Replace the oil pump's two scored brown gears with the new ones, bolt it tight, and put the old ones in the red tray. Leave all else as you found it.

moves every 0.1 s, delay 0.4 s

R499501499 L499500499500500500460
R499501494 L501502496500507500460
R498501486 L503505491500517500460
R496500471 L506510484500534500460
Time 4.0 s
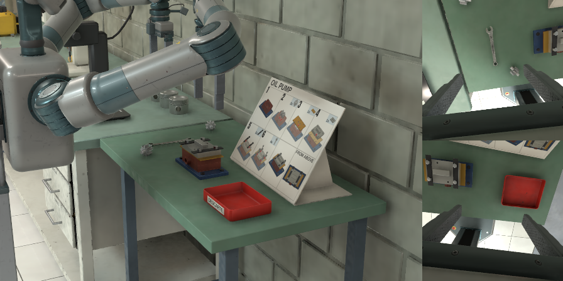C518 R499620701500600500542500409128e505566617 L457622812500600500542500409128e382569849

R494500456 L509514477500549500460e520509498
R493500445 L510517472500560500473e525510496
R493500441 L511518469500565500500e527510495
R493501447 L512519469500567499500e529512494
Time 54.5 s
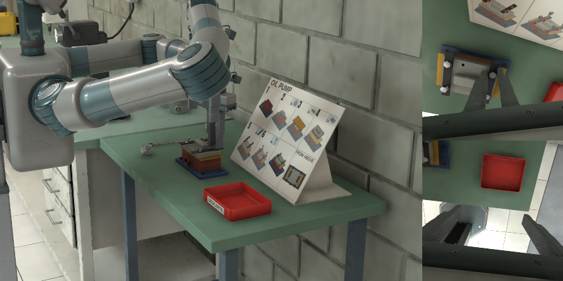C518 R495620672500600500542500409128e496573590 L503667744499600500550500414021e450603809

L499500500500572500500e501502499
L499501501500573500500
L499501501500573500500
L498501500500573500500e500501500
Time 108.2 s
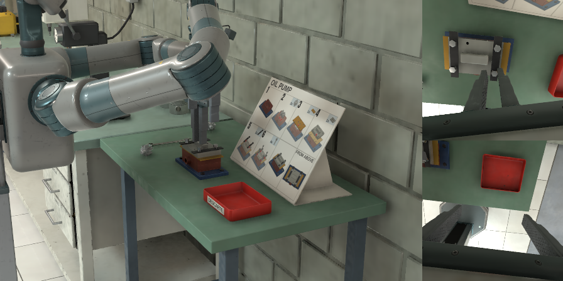C518 R495620672500600500542500409128e496573590 L491661740500600500551500414021e448604812

L500501514500569500500e495503507
L500501514500569500500e495502507
L500501514500569500500
L500502514500569499500
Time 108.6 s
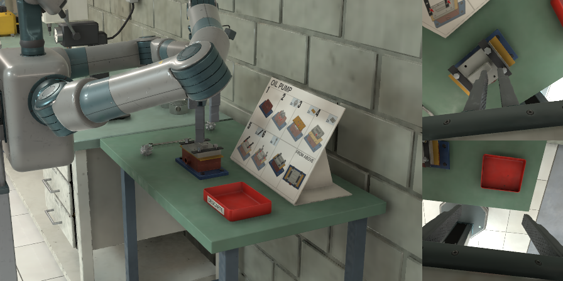C518 R495620672500600500542500409128e496573590 L491661745500600500473500404021e445605815

L500503514500568499500
L500502515500568499500
L500501514500568500500
L500501514500569500500
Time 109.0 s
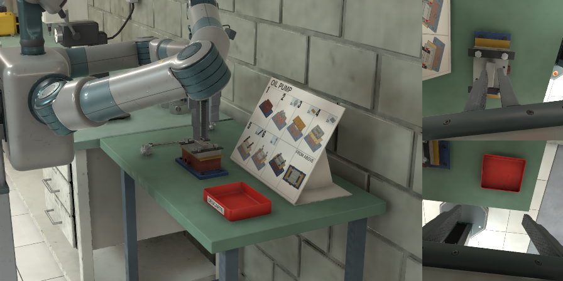C518 R495620672500600500542500409128e496572589 L492662750500600500407500462021e443606818

L500501514500569500500e495501507
L500502514500569499500e493499508
L500502514500569499500
L500502514500569499500
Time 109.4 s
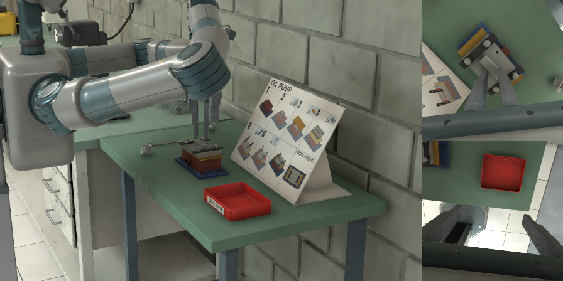C518 R495620672500600500542500409128e496572589 L492662755500600500409500540021e441608821

L500501515500568500500
L500502514500568500500
L500503513500567500500
L500505511500562500500e495501506
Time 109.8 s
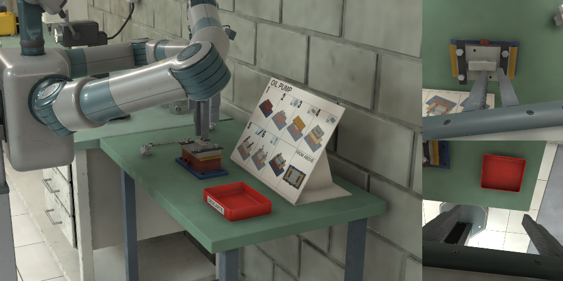C518 R495620672500600500542500409128e496573590 L493662759500600500457500590021e439608824

L500510508500543500500
L499513505
L499513502500507500500
L498509501
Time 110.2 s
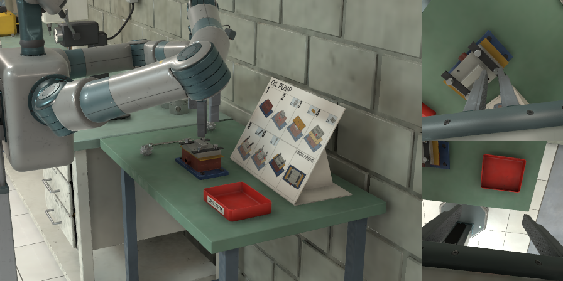C518 R495620672500600500542500409128e496573590 L493663764500600500541500591021e437609826

hold
hold
hold
L499500500500500499479
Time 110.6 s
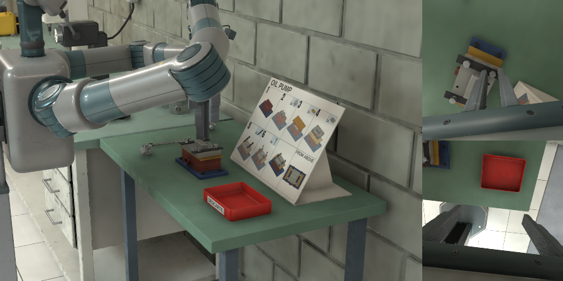C518 R495620672500600500542500409128e495573590 L493667765500600500551500586021e436611827

hold
hold
hold
L499500500500496500500
L499500500500477500500
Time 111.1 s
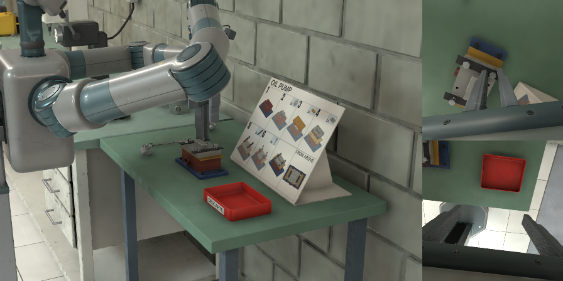C518 R495620672500600500542500409128e495573590 L493667765500600500551500586012e436611827

L499500500500455500500
L499500500500438500500
L499500500500432500500
L499500500500430500500e500498500
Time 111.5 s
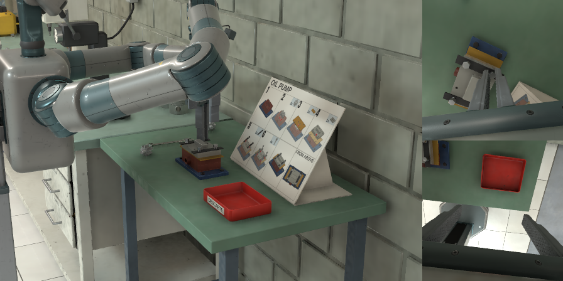C518 R495620672500600500542500409128e495573590 L493667765500600500545500589012e436611827

L499500500500430500500
L499500500500430500500
L499500500500430500500
L499500500500430500500
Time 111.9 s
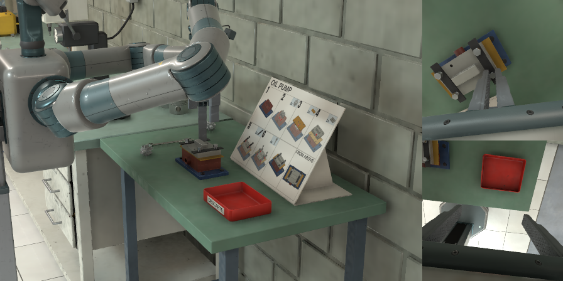C518 R495620672500600500542500409128e495573590 L493667765500600500462500593012e436612827

L499500500500430500500
L499500500500430500500e500500500
L499500500500429500500
L499500500500429500500
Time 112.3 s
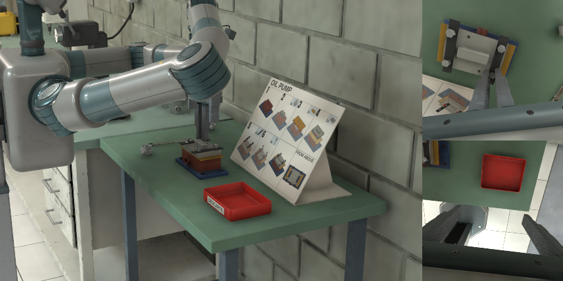C518 R495620672500600500542500409128e496573590 L493667765500600500411500545012e436612827

L499500500500430500500
L499500500500430500500e501498499
L499500500500430500500
L499500500500430500500
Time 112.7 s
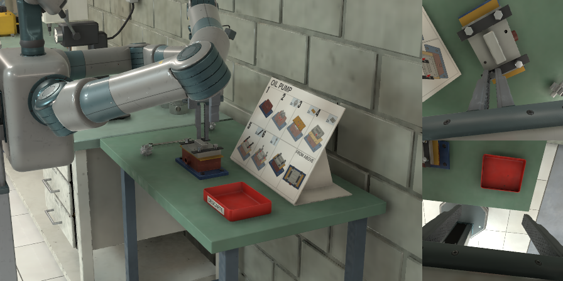C518 R495620672500600500542500409128e496573590 L493667765500600500411500455012e436613827

L498500500500430500500
L498500500500430500500
L498500500500430500500e501499499
L498500500500430501500
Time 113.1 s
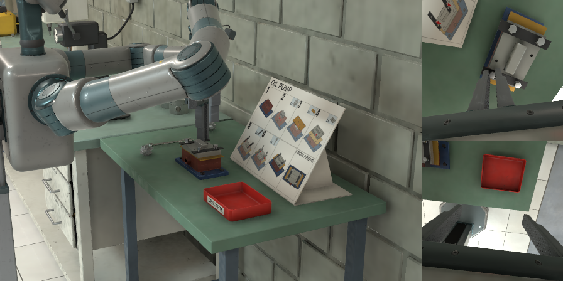C518 R495620672500600500542500409128e496572590 L493667765500600500473500404012e436613827

L498500500500430500500
L499500500500430500500
L499500500500430500500e500500500
L499500500499430500500
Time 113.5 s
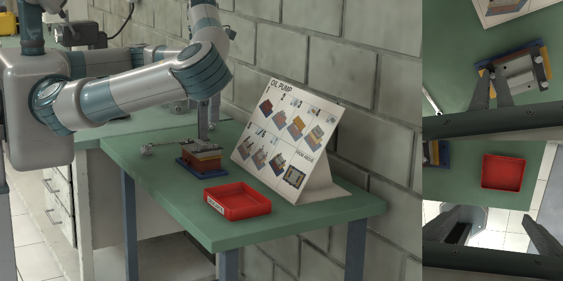C518 R495620672500600500542500409128e496573590 L493667765500600500543500410012e436613826

L499500500499433500500
L499500500500452500500
hold
L499500500500492500500
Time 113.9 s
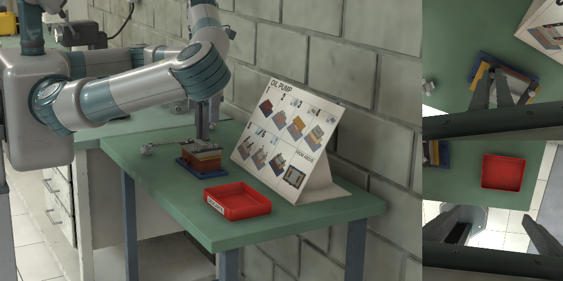C518 R495620672500600500542500409128e496573590 L493667765500600500595500470012e436613826

hold
hold
L499500500500500500510
L499500500500500500509
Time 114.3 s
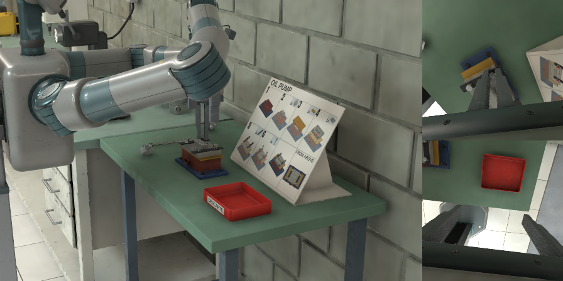C518 R495620672500600500542500409128e496573590 L493667765500600500599500512012e436614826

hold
hold
L499501500500504500500
L499501500500524499500
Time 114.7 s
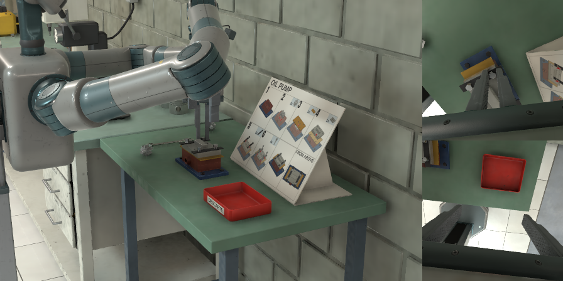C518 R495620672500600500542500409128e496573590 L493667765500600500599500512022e436614826

L498501500500547499500
L498501500500564500500e500496500
L499500500500570500500
L499500500500572500500
L499501500500573500500
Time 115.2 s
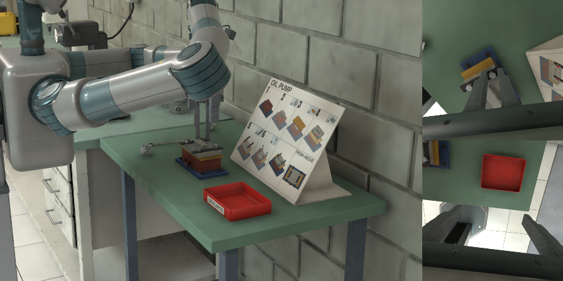C518 R495620672500600500542500409128e496573590 L493667765500600500600500498021e436614826

L499501500500573500500
L499500500500573500500
L499500500500573500500
L499500500500573500500e500496501
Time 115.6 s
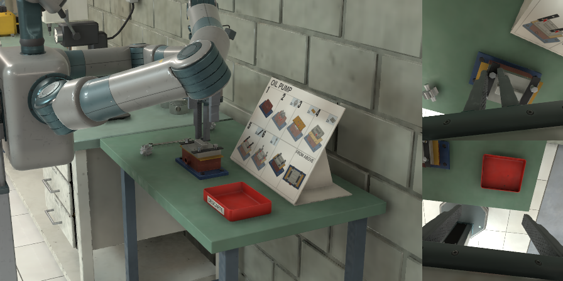C518 R495620672500600500542500409128e496572589 L493667765500600500567500426021e436613826

L499501501500572500500
L499500501500572500500
L499500500500572500500
L499500500500573500500e499497501
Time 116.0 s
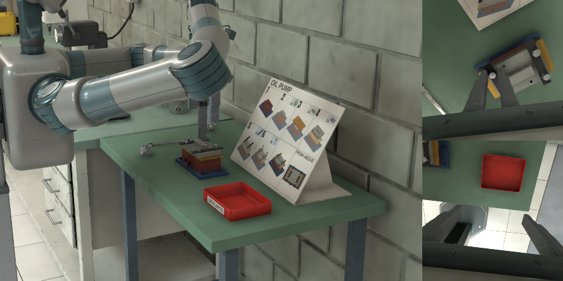C518 R495620672500600500542500409128e496572589 L493667765500600500488500401021e436613826

L499501500500573500500
L499500500500573500500
L499501500500573500500
L499501500500573499500
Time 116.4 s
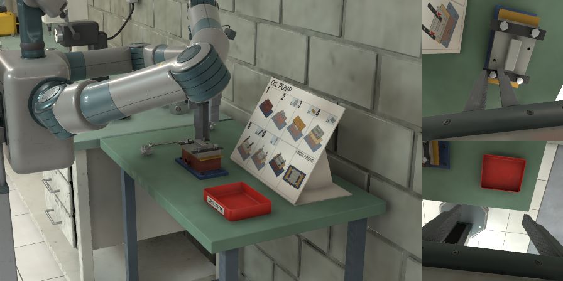C518 R495620672500600500542500409128e495573590 L493667765500600500417500444021e436613826

L499501500499573499500e499498501
L499501500499572500500
L499500500500572500500
L499501500500572500500
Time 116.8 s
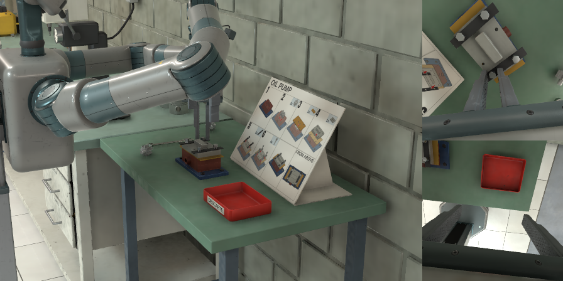C518 R495620672500600500542500409128e496573590 L493667765500600501407500536021e436612826

L499501500500572499500
L499500500500566500500
L498500501500558500500
L498500500500539500500
